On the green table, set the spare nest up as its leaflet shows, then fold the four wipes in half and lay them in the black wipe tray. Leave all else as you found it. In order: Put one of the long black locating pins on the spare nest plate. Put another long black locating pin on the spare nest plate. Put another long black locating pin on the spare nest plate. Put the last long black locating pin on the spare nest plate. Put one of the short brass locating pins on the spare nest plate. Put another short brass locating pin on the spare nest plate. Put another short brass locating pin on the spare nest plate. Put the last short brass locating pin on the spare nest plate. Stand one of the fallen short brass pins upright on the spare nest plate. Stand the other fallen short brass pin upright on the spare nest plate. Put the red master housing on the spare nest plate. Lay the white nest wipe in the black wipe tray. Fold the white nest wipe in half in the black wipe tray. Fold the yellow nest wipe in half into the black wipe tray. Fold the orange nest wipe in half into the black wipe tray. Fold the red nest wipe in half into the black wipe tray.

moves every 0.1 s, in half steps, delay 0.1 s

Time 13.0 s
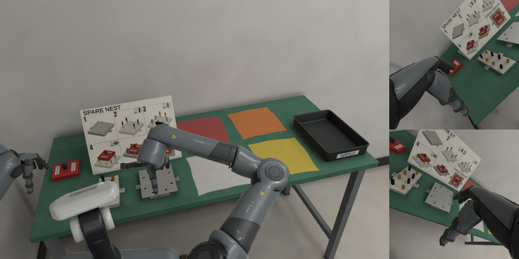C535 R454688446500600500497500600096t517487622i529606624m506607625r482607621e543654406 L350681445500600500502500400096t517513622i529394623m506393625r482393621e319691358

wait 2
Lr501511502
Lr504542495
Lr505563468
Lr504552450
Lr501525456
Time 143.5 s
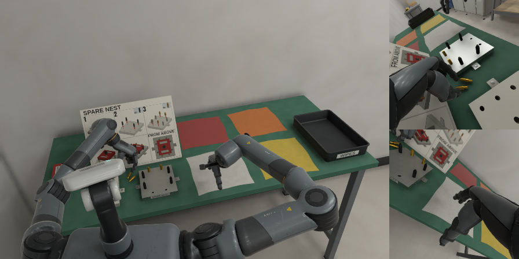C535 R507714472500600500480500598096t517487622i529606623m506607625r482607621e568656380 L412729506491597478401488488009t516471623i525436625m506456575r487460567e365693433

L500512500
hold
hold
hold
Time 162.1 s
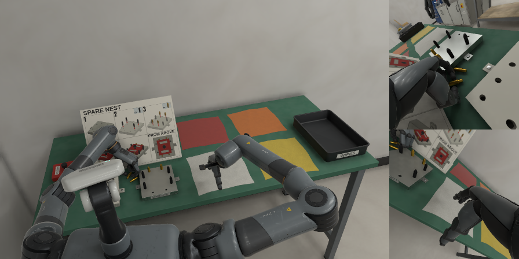C535 R507713472500600500480500598096t517487622i529606623m506607625r482607621e568656380 L411739505497599484400498508009t517472607i525437609m506456575r487460567e369695433

Lt500498500i500501501
Lt500495500i500504500
Li500505500
Li500505500
R499500503 L502508499i500504500
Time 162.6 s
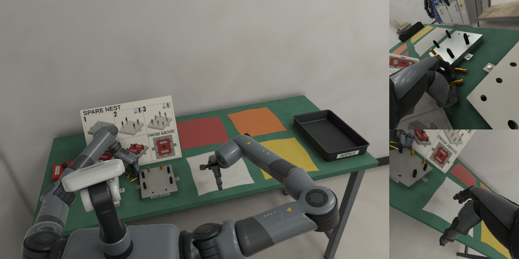C535 R507713472500600500480500598096t517487622i529606623m506607625r482607621e568656379 L412740505496599484400497508003t518468607i525442608m506456575r487460567e369695434

L502508499t500498500i500504500
Lt500501500i500501500
Lt500499499i500502499m500500498r500500498
Lt500498499i500502498m500500497r500500497
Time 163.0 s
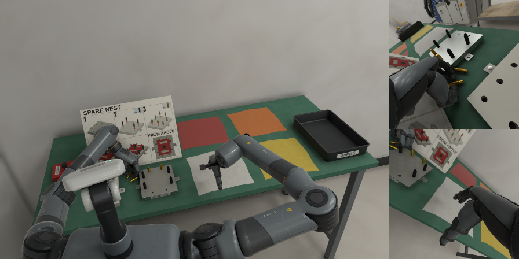C535 R507713472500600500480500598096t517487622i529606623m506607625r482607621e568656379 L412740505496599484400497508002t517468607i525444609m506457574r487460566e369695434

Lt501496499i500504499m500500497r500500497
Lm500500497r500500497
Lm500500497r500500497
Lt500496499m500500497r500500497
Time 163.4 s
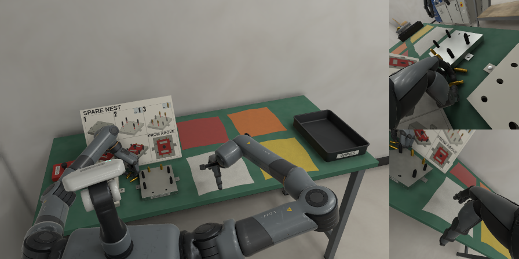C535 R507713472500600500480500598096t517487622i529606623m506607625r482607621e568656379 L412740505495599484400497508000t517468607i525445608m506457570r487460563e369695433

L500506500m500500497r500500497
L500500500
L500492500m500499498r500499498
L500484500
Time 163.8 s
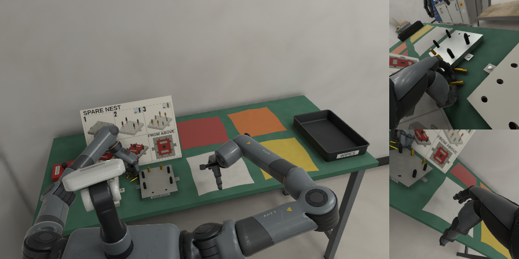C535 R507713472500600500480500598096t517487622i529606623m506607625r482607621e568656380 L412739505495599483400496508000t517467607i525445609m506457567r487460560e369695433

L500480500
L499480498t502496499i500504498m500500499r500499499
R500500500 L500482500
L500490500
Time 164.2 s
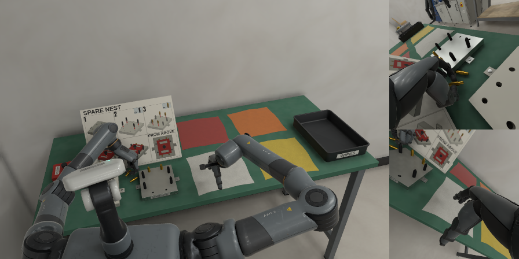C535 R507713472500600500480500598096t517487622i529606623m506607625r482607621e568656380 L412735505495599484400496508000t517467607i525445609m506456566r487458558e369693434

L500496500
hold
hold
L500496500
L499492498
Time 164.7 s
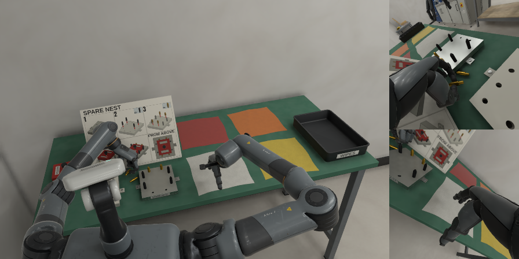C535 R507713472500600500480500598096t517487622i529606623m506607625r482607621e568656380 L412734505495598483400496508000t517467607i525445609m506456565r487458558e369693434

L501486497
L500480496
L500472496
L500466494
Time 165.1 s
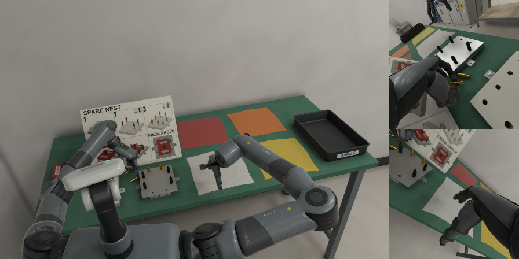C535 R507714472500600500480500598096t517487622i529606623m506607625r482607621e568656380 L412732505495599484400496508000t517467607i525445609m506456565r487458558e368692434

L501458493
L501454493
L502456490504498498500
L506464489508496499500
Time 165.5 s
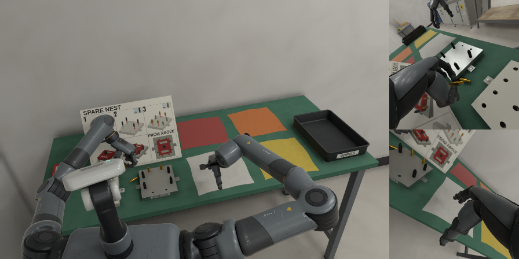C535 R507714472500600500480500598096t517487622i529606623m506607625r482607621e568656380 L412722503495599484400496508000t517467607i525445609m506456565r487458558e365690433

L510478487515494500500e459504480
L515488483522492501500e452514475
L517494480527488502500
L519494479529488501500
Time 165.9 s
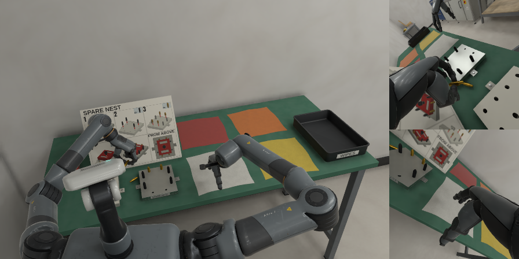C535 R507714472500600500480500598096t517487622i529606623m506607625r482607621e568656380 L414718501495600495400495503000t517467607i525445609m506456565r487458558e358691430

L519492479528488499500
L520494481530488500500
L522494480530488500500
L521494478529488501500
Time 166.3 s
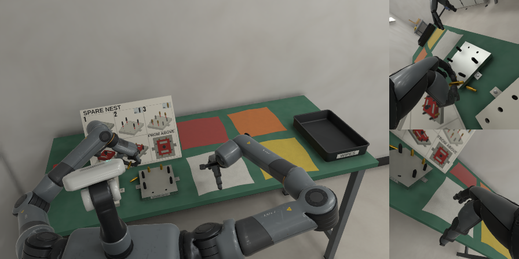C535 R507714472500600500480500598096t517487622i529606623m506607625r482607621e568656380 L418716497494598517400495492000t517467607i525445609m506456565r487458558e348696422

L521494478530488500500
L522496480530488500500
L522496480529488501500
L522496480529488501500
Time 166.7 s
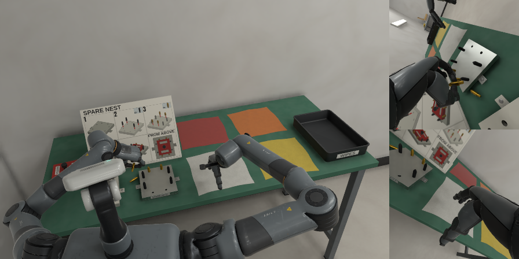C535 R507713472500600500480500598096t517487622i529606623m506607625r482607621e568656380 L423715493492592538402498482000t517467607i525445609m506456565r487458558e343700416

L526498480530488500500
L532498482530488500500
L536498483530488500500
L537500484529488503500
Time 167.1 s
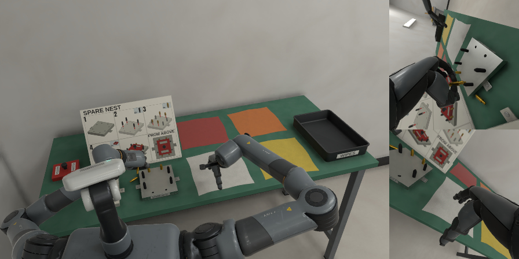C535 R507713472500600500480500598096t517487622i529606623m506607625r482607621e568656380 L430714489486580559404504472000t517467607i525445609m506456565r487458558e342707412

L539500485529488503500
L539500484531488502500
L537500484530488500500
L537498484530488500500
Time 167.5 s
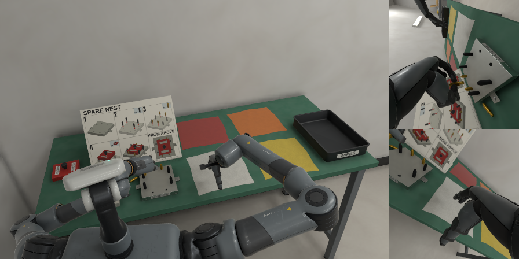C535 R507714472500600500480500598096t517487622i529606623m506607625r482607621e568656380 L437713486481567572406509466000t518467607i525445609m506456565r487458558e347713412

L538500486531488502500
L538500486531488502500
L536500487529488501500
L531500487527490502500
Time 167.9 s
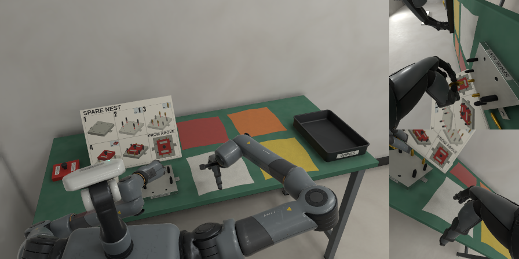C535 R507714472500600500480500598096t517487622i529606623m506607625r482607621e568656380 L445713483473549583410518460000t518467607i525445609m506456565r487458558e355721413

L529500488525492502500
L526500489522492501500
L522506491520492500500
L518512490517492499500
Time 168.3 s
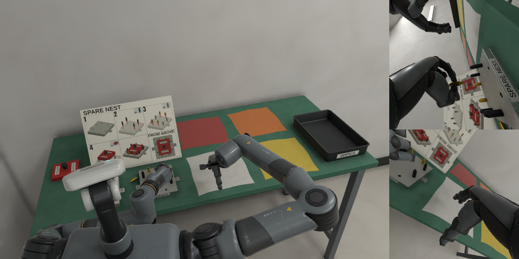C535 R507713472500600500480500598096t517487622i529606623m506607625r482607621e568656380 L451712481467533588413525458000t518467607i525445609m506456565r487458558e362725413

L513518490515494500500
L509520490513496501500
L507520491511496500500
L506516493507498501500
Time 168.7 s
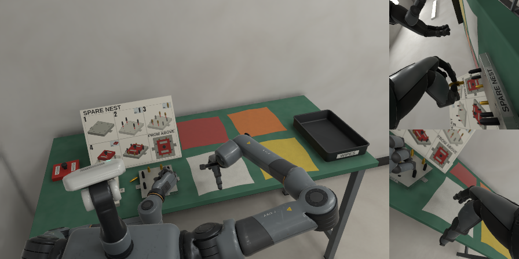C535 R507714472500600500480500598096t517487622i529606623m506607625r482607621e568656380 L454716478462521590415531457000t518467607i525445609m506456565r487458558e366729411

L505510496504498500500
L501506497504498500500
hold
L500502500
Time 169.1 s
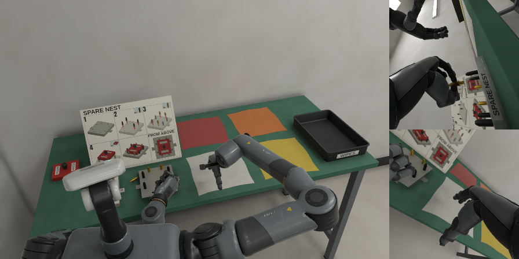C535 R507714472500600500480500598096t517487622i529606623m506607625r482607621e568656380 L455718477461518590416532457000t518467607i525445609m506456565r487458558e367730411

hold
L500500500
hold
L498502501
L500504500
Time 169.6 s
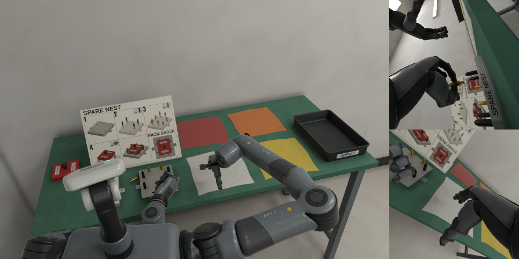C535 R507714472500600500480500598096t517487622i529606623m506607625r482607621e568656380 L455718478461518590416532457000t518467607i525445609m506456565r487458558e367730411

L499510498
L499514498
L500516500
L500518500
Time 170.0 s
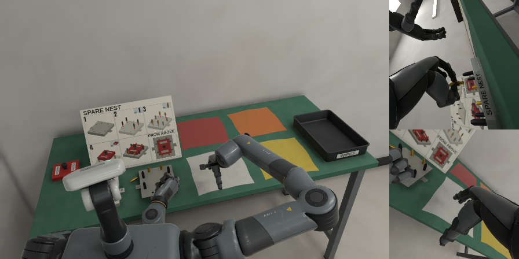C535 R507714472500600500480500598096t517487622i529606623m506607625r482607621e568656380 L455720477461518590416532457000t518467607i525445609m506456565r487458558e367730410

L500518500e498498501
L500518500
L500516500
L499516498
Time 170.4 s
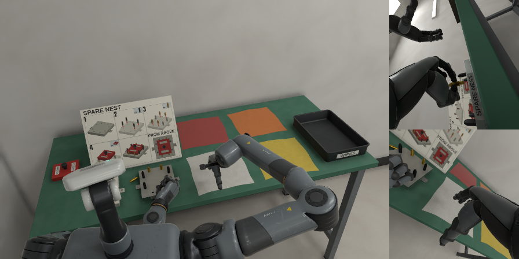C535 R507714472500600500480500598096t517487622i529606623m506607625r482607621e568656380 L455725478461518590416532457000t518467607i525445609m506456565r487458558e366730410

L499512498
L500506500
L500502500
hold
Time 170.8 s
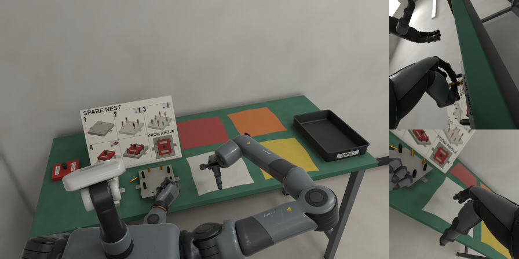C535 R507714472500600500480500598096t517487622i529606623m506607625r482607621e568656380 L455727477461518590416532457000t518467607i525445609m506456565r487458558e366731409

hold
L500502500
L502504499
L502504499
L500504500
L500504500
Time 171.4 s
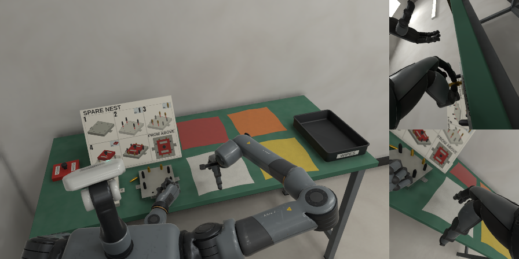C535 R507714472500600500480500598096t517487622i529606623m506607625r482607621e568656380 L455727477461518590416532457000t518467607i525445609m506456565r487458558e366731409

L500504500
L500504500
L500504500
hold
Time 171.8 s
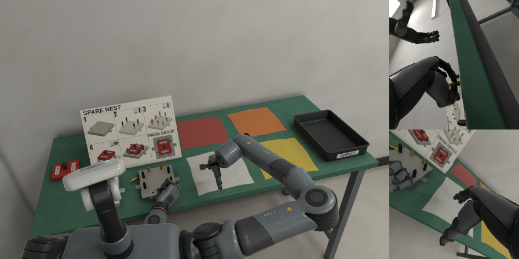C535 R507714472500600500480500598096t517487622i529606623m506607625r482607621e568656380 L455728477461518590416532457000t518467607i525445609m506456565r487458558e366731409

hold
hold
L500500500t500497499i500504498
L500502500
L499504498
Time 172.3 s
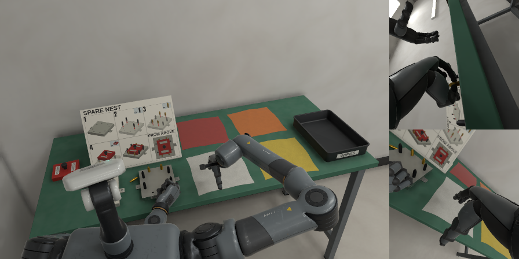C535 R507714472500600500480500598096t517487622i529606623m506607625r482607621e568656380 L455729477461518590416532457000t517467607i525445609m506456565r487458558e366731409

hold
hold
hold
Lt500498500i500502499
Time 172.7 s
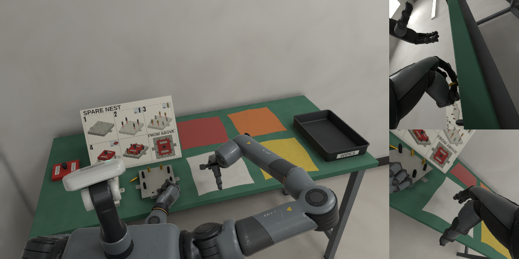C535 R507714472500600500480500598096t517487622i529606623m506607625r482607621e568656380 L455729477461518590416532457000t517467607i525445609m506456565r487458558e366731409

Lt501500500i500501500
L500500500t500501500i500499500
Lt500502500i500498500
Lt500503500i500497500
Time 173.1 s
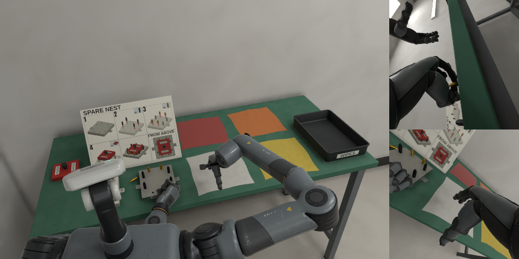C535 R507714472500600500480500598096t517487622i529606623m506607625r482607621e568656380 L455729477461518590416532457001t517468608i525445609m506456565r487458558e366731409

Lt500505500i501494500m500500501r500500501
Lt500506500i501491500m500501505r500501505
Lt500503500m500500506r500502506
Lm500500506r500501506
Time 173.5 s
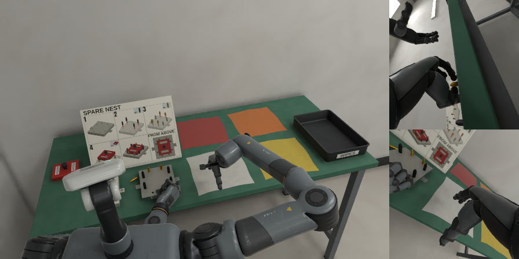C535 R507714472500600500480500598096t517487622i529606623m506607625r482607621e568656380 L455729477461518590416532457009t517472608i525439609m506456567r487458559e366731409

Lm500500505r500501504
hold
Lm500500502
Lr500500501
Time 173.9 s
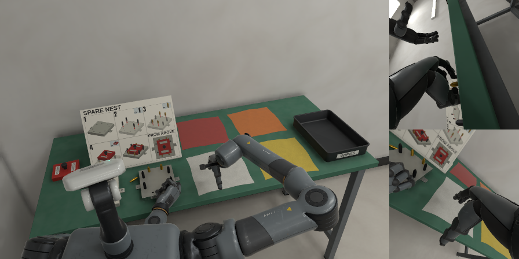C535 R507714472500600500480500598096t517487622i529606623m506607625r482607621e568656380 L455729477461518590416532457012t517473608i526434609m506457574r487460566e366731409

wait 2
L500496500
L500490500
L500482500
L500476500
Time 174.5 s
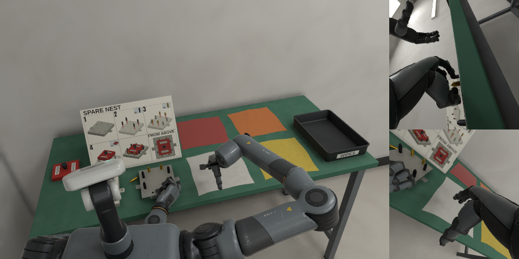C535 R507714472500600500480500598096t517487622i529606623m506607625r482607621e568656380 L455728477461518590416532457012t517473608i526434609m506456575r487460567e366731409

L500472500
L499468498
L498466496e500492511
L500468496e501490513
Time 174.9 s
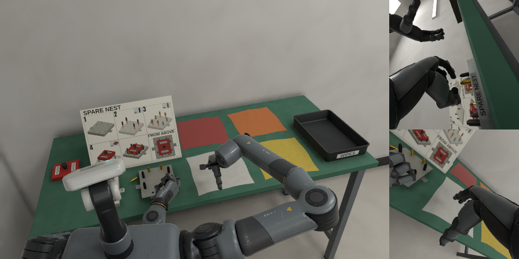C535 R507714472500600500480500598096t517487622i529606623m506607625r482607621e568656380 L455721477461518590416532457012t517473608i526434609m506456575r487460567e367731410

L500470496
L500474496
L501480497
L499488498
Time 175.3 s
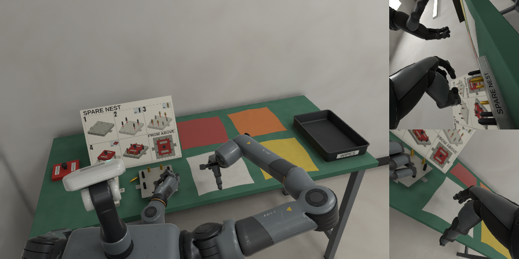C535 R507713472500600500480500598096t517487622i529606623m506607625r482607621e568656380 L455715476461518590416532457012t517473608i526434609m506456575r487460567e367729412

L500494500
L500498500
hold
hold
L498500501498502501500
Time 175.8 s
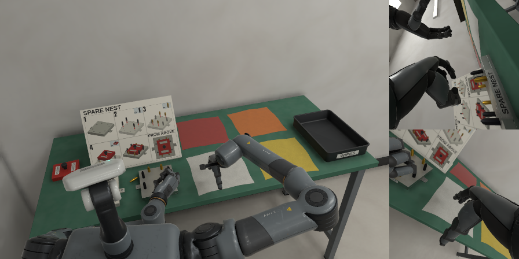C535 R507714472500600500480500598096t517487622i529606623m506607625r482607621e568656380 L455714476461518590416532457012t517473608i526434609m506456575r487460567e368729412

L496500502
L494498500498504501500
L492496501496506502500
L488496503494508502500
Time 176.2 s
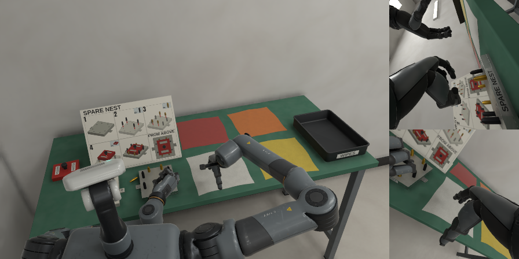C535 R507714472500600500480500598096t517487622i529606623m506607625r482607621e568656380 L455714476463519591414531459012t517473608i526434609m506456575r487460567e366729412

L486496504493510503500
L484494504490512502500
L482492503490516502500
L478494505489518505500
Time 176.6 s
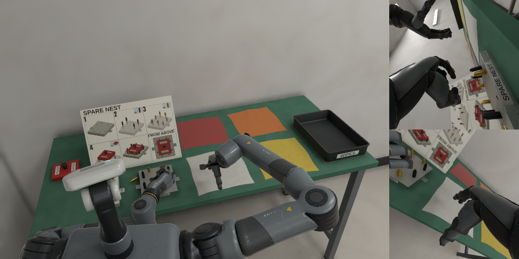C535 R507714472500600500480500598096t517487622i529606623m506607625r482607621e568656380 L452713477470524592410527464012t517473608i526434609m506456575r487460567e360726411

L475492508487518505500
L473490509485520506500
L473490507485522506500
L471490508483524507500
